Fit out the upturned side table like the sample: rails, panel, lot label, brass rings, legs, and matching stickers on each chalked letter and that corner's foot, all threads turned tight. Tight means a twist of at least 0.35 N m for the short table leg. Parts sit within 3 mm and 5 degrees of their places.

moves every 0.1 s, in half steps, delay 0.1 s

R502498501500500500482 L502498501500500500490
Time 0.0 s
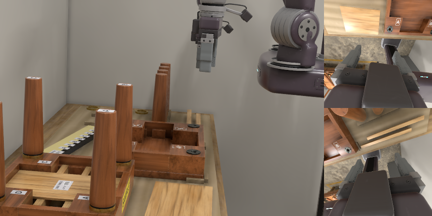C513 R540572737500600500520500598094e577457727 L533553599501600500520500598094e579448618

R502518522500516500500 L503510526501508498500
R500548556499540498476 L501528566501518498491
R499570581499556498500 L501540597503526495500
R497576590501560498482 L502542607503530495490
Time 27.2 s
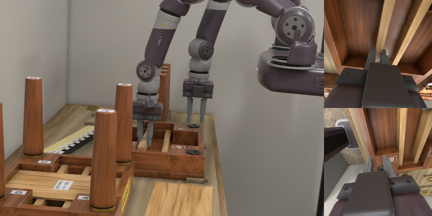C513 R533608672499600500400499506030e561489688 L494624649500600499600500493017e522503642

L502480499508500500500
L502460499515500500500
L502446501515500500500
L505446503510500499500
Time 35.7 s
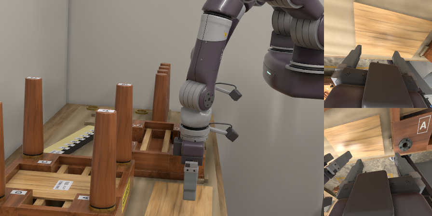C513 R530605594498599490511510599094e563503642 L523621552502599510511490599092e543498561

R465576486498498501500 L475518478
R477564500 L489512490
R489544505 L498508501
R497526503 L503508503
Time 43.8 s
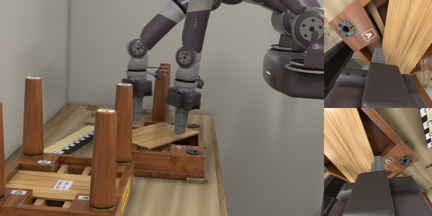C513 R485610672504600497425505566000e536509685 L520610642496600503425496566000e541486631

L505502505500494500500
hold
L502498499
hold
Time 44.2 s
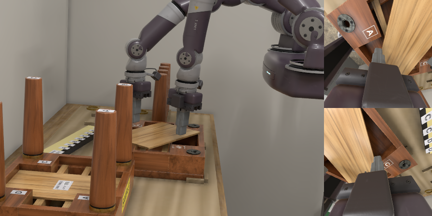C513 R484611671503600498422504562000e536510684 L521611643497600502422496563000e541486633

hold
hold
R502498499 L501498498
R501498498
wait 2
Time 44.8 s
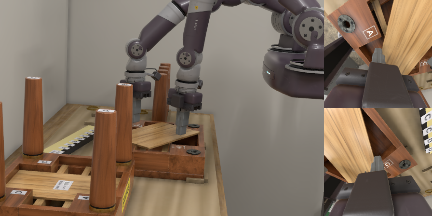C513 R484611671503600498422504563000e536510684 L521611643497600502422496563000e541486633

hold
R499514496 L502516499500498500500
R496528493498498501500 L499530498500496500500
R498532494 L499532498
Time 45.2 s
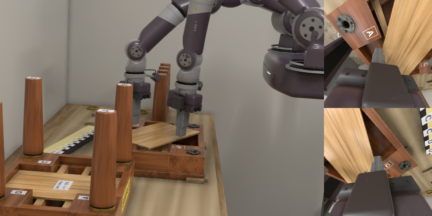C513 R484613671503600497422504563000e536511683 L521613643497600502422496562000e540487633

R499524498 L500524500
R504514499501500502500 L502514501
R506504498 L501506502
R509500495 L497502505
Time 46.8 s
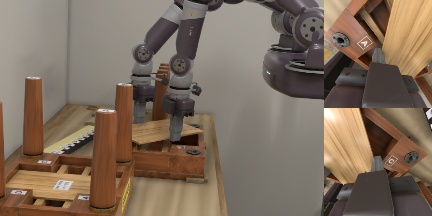C513 R488613673500600497440502580000e537509684 L516615640499600504439496579000e537491630

R534496510499538498500 L469494492503538505500
R533496508499538498500 L467494494502538506500
R533496506499538498500 L466494497502538506500
R534496503499538498500 L467494500504538507500
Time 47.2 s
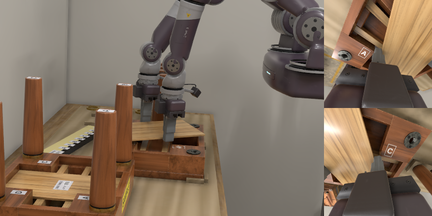C513 R493613676497600498463501593000e540504686 L511615637499600505462495593000e536492626

R533496501499538498500e515492502 L468494502504538507500e496502493
R533496500499538498500 L466494503503538505500e490508492
R532496498499538498500 L468494504503538505500e490508494
R528496495498532499500 L473494507503532505500e493508496
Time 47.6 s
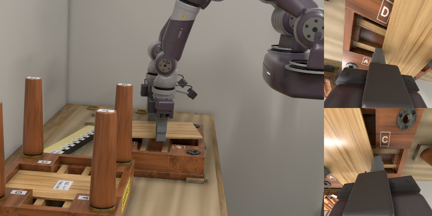C513 R499612678496600500489500599000e543501686 L505615636500600506488494599000e534494624

R521496492498524499500 L480496510503524505500e496508499
R514498492498516499500 L486498510503516505500e498508501
R508502492 L492500510503510503500e498506501
Le499504502
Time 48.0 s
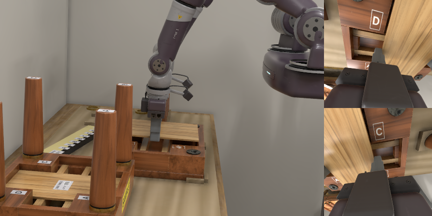C513 R502613678496600500505500600000e545499686 L501615636499600507504493600000e533495623

R502498491498500499500
hold
L500496508
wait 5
R499504490496502501500 L498502509503500503500
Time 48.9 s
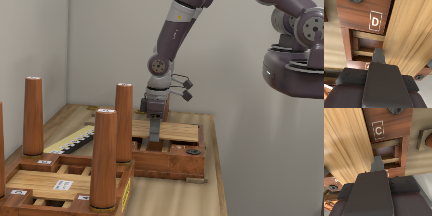C513 R503613678496600501505499600000e545499686 L501615636500600507505493600000e532496623

R497512490 L498508507502500506500
R497514490496500501500 L498512507
R502512491 L500512508
R505506488 L503506505
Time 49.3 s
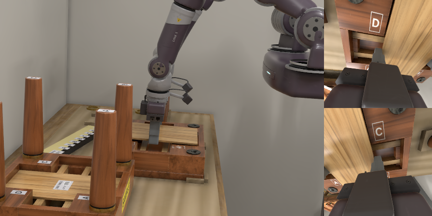C513 R502616678496600500506500600000e544501686 L500618636498600506505494600000e532497623

R506502484 L507500502
R507510486493500498500 L505502503499500498500
R503520489489500497500 L502506508495500497500
R500524492491500496500 L499514511
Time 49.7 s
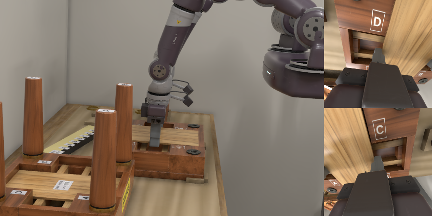C513 R503618678497600498506502600000e544502686 L501619635499600505505495600000e532499623

R498520492 L497516511500500500500
R498514492 L499514511
R500510492 L501510510
R500506492 L501504510
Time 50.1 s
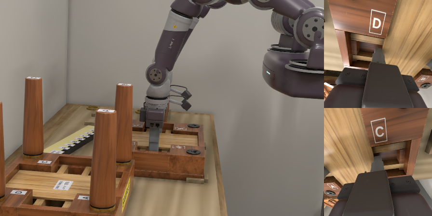C513 R503623678498600497506504600000e542507686 L501623635500600502505498600000e531502625

R500502492 L500502508
hold
hold
R499498496 L499496504
R501496502 L499496498
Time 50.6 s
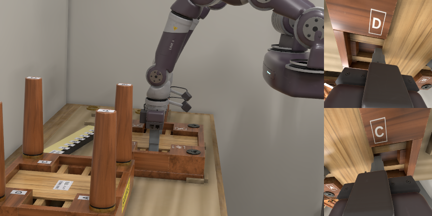C513 R503623678498600496506504600000e542508687 L501624635500600503505497600000e530503625

R502494506 L500494494
R503490510 L499488490
R502476508 L502476493
R503460503 L498460499501502502533
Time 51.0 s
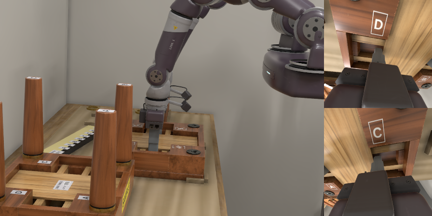C513 R503622679498600495506505600000e542507688 L501623634500600504505496600000e530502623

R502446499 L472446505500508506500
R502440499 L445442511501512510540
R502448499 L423452514501514512524
R502462499 L411468515502514514509
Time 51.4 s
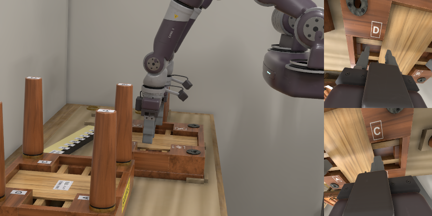C513 R503612679498600495506505600000e544499688 L495613635496600504510496599055e532496623

R502480499 L405480515500514515500
L403488516500514516500
L401494516501514518500
L407498516501512518500
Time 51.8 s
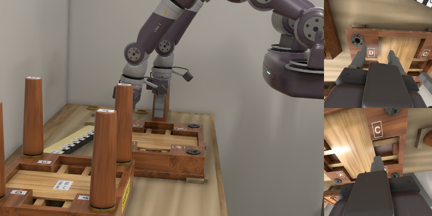C513 R503608679498600495506505600000e546495689 L475608638487599505521497598064e529500623

L425500514500510515500
L449500510501508512500
L474500505
L492498502
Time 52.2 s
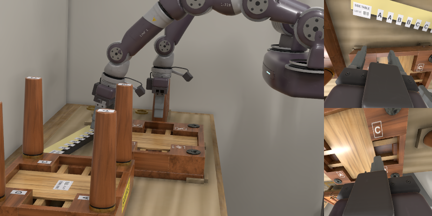C513 R503608679498600495506505600000e546495689 L459609641478597507528499596064e526510623

hold
hold
B502496500
B507486501
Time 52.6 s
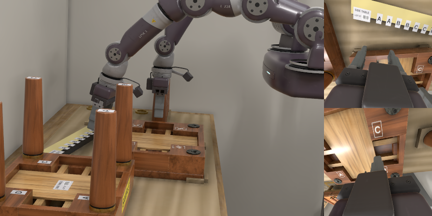C513 R503608679498600495506505600000e546495689 L458608641476597508529499596064e526511623

B515471501
B521459501
B523454501
B522456502
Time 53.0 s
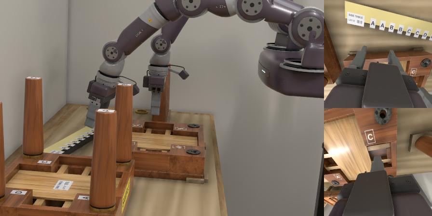C513 R499607689498600496506504600000e541495699 L454608650476597508528499596064e521511633

B518465501
B511479501
hold
hold
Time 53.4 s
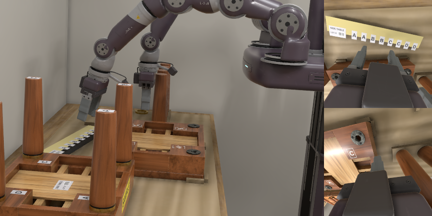C513 R491608706498600494506506600000e534495714 L446609668476597507528500596064e515510648

hold
hold
hold
hold
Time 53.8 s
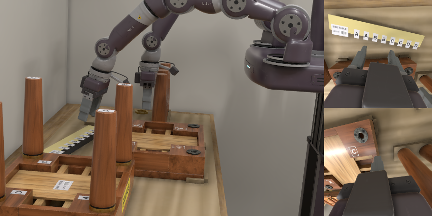C513 R492607703498600496505505600000e534495714 L447608665476597508528499596064e515511648

hold
hold
hold
hold
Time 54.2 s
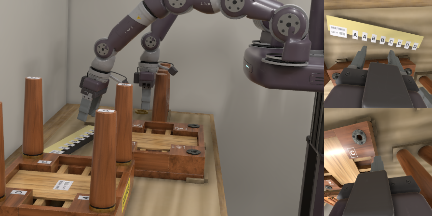C513 R492608705498600495505505600000e534495714 L447609666476597508528499596064e515511648

L502528501
L502556501
L502560501498502501500
L502540499499502502500
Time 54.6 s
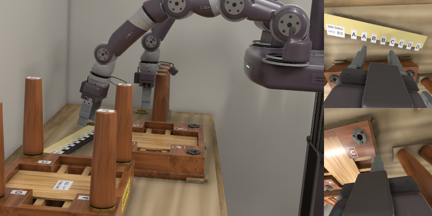C513 R492608704498600495505505600000e534495714 L447614666476597508528499596064e514516648

L504524499
L504518499
L502512501
L502508499
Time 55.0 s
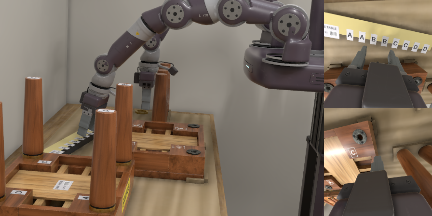C513 R492608704498600495505505600000e534495714 L447621666476597507529500596064e514522648

L502504499
hold
hold
L502498499
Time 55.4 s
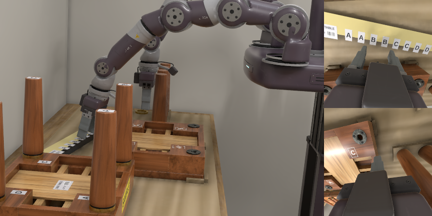C513 R492608704498600495505505600000e534495714 L447623666476597507529500596064e514524648

hold
hold
hold
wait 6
Le506512498
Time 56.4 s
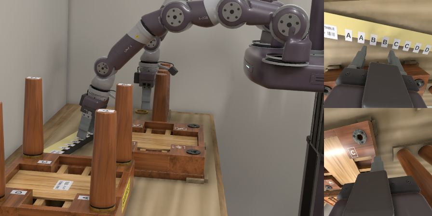C513 R492608704498600495505505600000e534495714 L447623666476597507529500596064e514524648

hold
Le510514497
hold
hold
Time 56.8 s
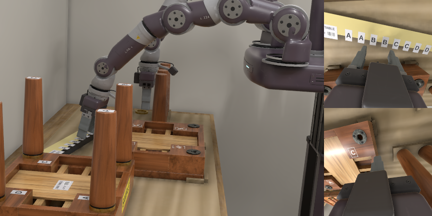C513 R492608704498600495505505600000e534495714 L447623666476597507529500596064e515525648

hold
hold
Le508516498
Re498504501 Le514526496
Re496502501 Le515532496
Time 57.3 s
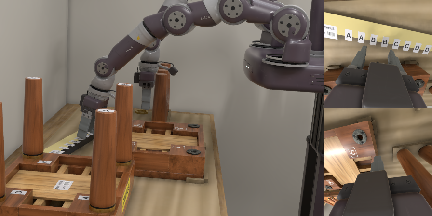C513 R492608704498600495505505600000e534495714 L447623666475597507529500596064e516526648

Re494500502 Le515532496
hold
Le506514498
hold
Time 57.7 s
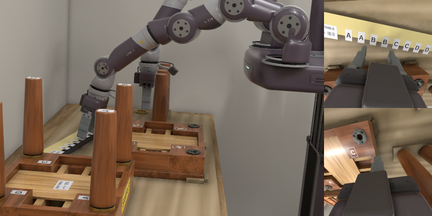C513 R492608704498600495505505600000e534495714 L447623666476597507529500596064e519531647

hold
hold
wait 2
R502496499 L504496499
Re507508502 Le502506499
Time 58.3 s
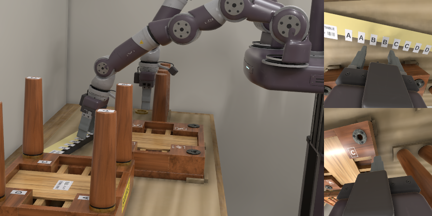C513 R492608704498600495505505600000e534495714 L447623666476597507529500596064e519532647

Re511512503 Le502510499
Re511514503 Le502512499
Re507510502 L502496501e500508500
R502500499e504510501 Le500508500
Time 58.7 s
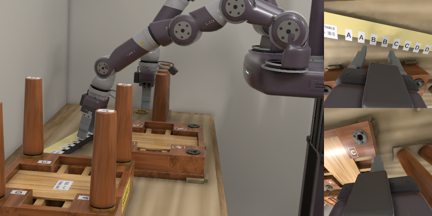C513 R492607704498600495505505600000e536496714 L447623666475597507529500596064e520533647

R502502499e501508502 L502500499e498506501
Re501506502 Le498506501
R502498499e501504502 Le500504500
Re501504502 Le500504500
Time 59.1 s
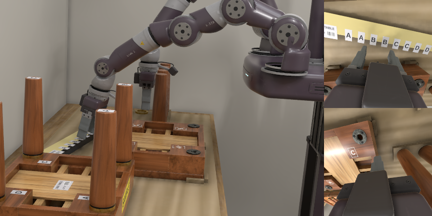C513 R492608704498600495505505600000e537497714 L447623666476597507529500596064e520533647

hold
hold
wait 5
L501514502
L499530502
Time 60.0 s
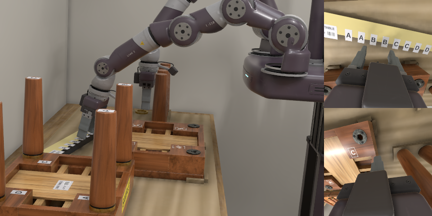C513 R492608704498600495505505600000e538497714 L447623666476597507529500596064e520533647

L497538503502500499500
L494536502
Re496502501 L496528501e492530502
Re494502502 L496518501e492518502
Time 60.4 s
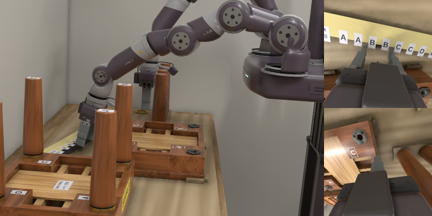C513 R492608704498600495505505600000e538497714 L446630667476597508529499596064e519542647

L497506503
L495500503
L491496505501500502500
L486498504502500506500
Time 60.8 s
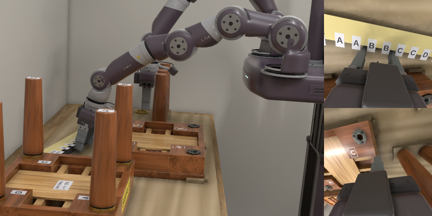C513 R492608704498600495505505600000e537497714 L444633667476597508529499596064e518544647

L477496506503500512500
L461490510504500515500
L446486516505500519500
L437486519506500521500
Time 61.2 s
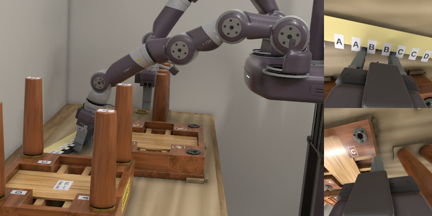C513 R492607704498600495505505600000e537497714 L443634667473596509529499596064e518548647

Re498500501 L443488517506498521500e495518503
L452490515505500517500
hold
hold
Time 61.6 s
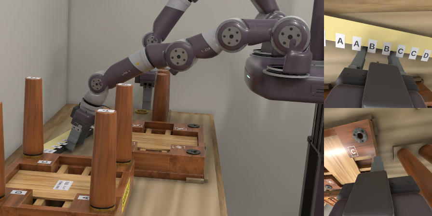C513 R492607704498600495505505600000e537497714 L437634669466593510528500596064e517552648

hold
hold
hold
hold
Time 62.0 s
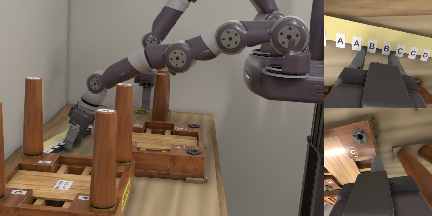C513 R492608704498600495506505600000e537497714 L435633670464593511528500596064e517553648

R452502500509474510500 L498490501
R404504499515448519500e485520491 L510490497e502448499
R383508496521436523500e470554479 L517496495e500452500
R382510492523436525500e470562479 L517498495501500502500e500470500
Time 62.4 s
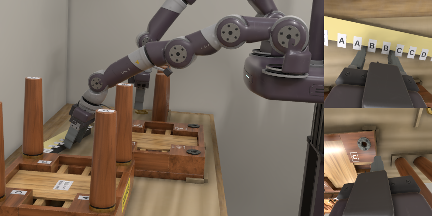C513 R482608704492600500488499599000e534501713 L435632670462592511528500596064e517548648

R387512489528436526500e469568477 L517486495e502474499
R387512487528436526500 L515470496
R386516485530434527500 L517452495
R386522485534434526500 L519446493498504501484
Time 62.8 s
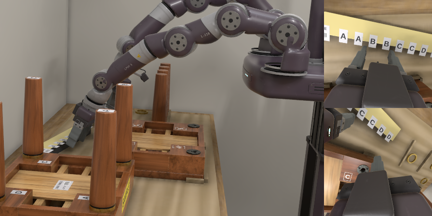C513 R458611702474596510447477582000e528514709 L438630669461591512528500596064e518540647

R392524483536434528500 L506456484484522510500
R405528484536436528500 L494478469470540520480
R432524485531448525500 L486492454464550528500
R460520490524464519500 L481496443464552528484
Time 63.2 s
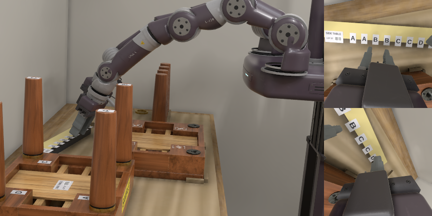C513 R436616699452587515424451542000e523533705 L439622665456589508542512590033e520530647

R482514494513480511500 L481498437464552528500
R496514499 L480498433463552531496
R500510500 L481498435463552531500
R502508501 L481498435463552531500
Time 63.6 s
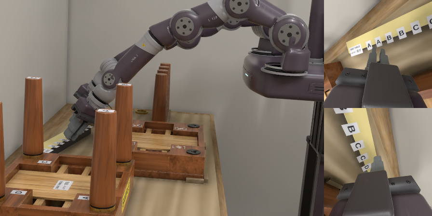C513 R430620697443581516422441523000e523542704 L434622652440580506565544562013e521530640

R502504501 L481496437465550530500
R502502501 L485496438465550530500
L489498443465552530500
L492500453466550530500
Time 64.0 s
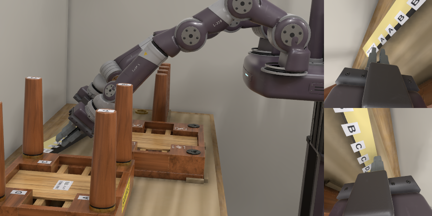C513 R430622697443581516423441523000e523544704 L429622639428568512569570521013e523535631

L494500470473540524500
L498502486482528517500
L501502498490514509500
L502506501
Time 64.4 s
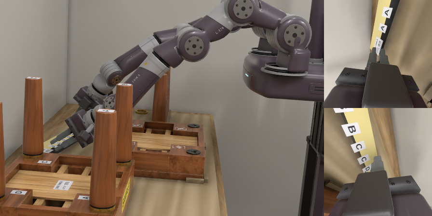C513 R430622697443581516423441523000e523544704 L428623632422558522557581487013e524541623

L502506501500500500500
L502504501
hold
L502500501
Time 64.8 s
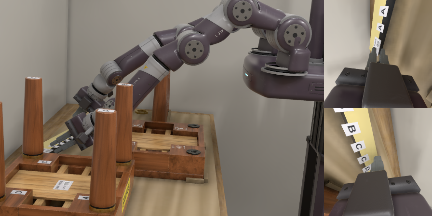C513 R430622697443581516423441523000e523544704 L428624631422558523556581484013e524543623

hold
hold
hold
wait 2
R507496502 L503496503
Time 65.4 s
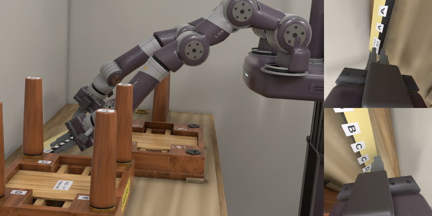C513 R430622697443581516423441523000e523544704 L428625631422558523556581484013e524543623

hold
R505496503
hold
hold
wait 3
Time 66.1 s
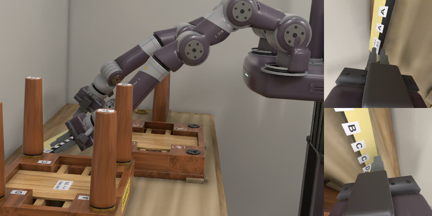C513 R430622697443581516423441523000e523544704 L428625632422558523556581484013e524543623

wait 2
R502506501 L492506502
R502514501 L480514501500502500500
R502516501 L476516504
R502512501 L481512505
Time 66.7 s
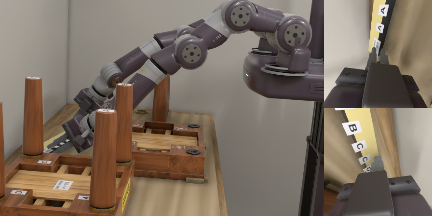C513 R430624698443581516423441523000e523546704 L425627632422558523556581484013e523546623

R504510501 L489506505
R505510503 L495502503
R505506503 L501496502
L502494501
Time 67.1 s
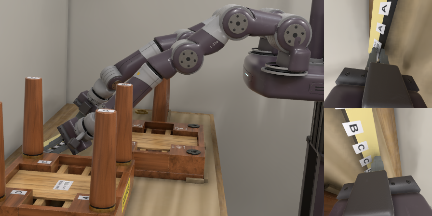C513 R430626697443580516423440523000e523549704 L422628632422558523556582484013e520549623

L501494502
hold
hold
L502498501500500500487
hold
